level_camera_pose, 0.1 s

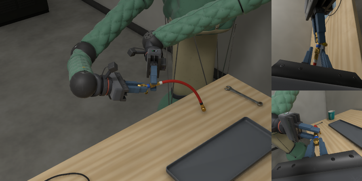R -12 675 915, 90 32 30, 32 -1 -95, 15. L 28 674 929, -4 28 -96, -7 96 28, 27. Camera 1663, -3 60 80, 100 5 0
R497669479590532530532499405015 L507669482496528404493596528027

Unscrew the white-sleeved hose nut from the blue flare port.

R497669479590532530532499405000 L507669482497511401499599511027
